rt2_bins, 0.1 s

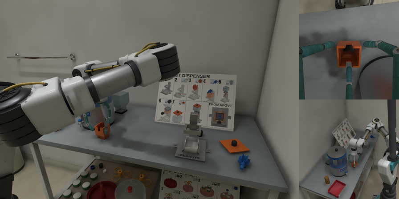R 450 -28 53, 0 0 -100, 38 93 0, 79, tips 0 -46 200, 40 23 199, -40 23 200. Base. Camera -64 -648 480, 79 51 -35, 54 -84 -3

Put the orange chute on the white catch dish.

0 128 128 127 128 129 128 140 128 128 128 128 128 128 128 128 128 128 128 128
